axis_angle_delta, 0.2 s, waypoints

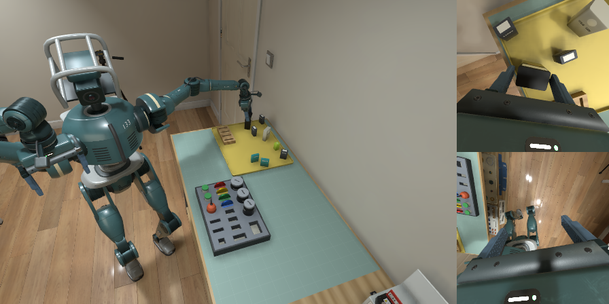R 355 -218 455, 0 0 -100, 0 -100 0, 110. L 103 815 91, 20 13 -97, 54 -84 0, 72. Base. Camera 1002 -220 984, -54 52 -66, 68 73 2

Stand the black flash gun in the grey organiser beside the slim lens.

right position: 0.0 0.0 0.0
left position: 0.0 -0.1 -0.2
base: 0.0 0.0 0.0
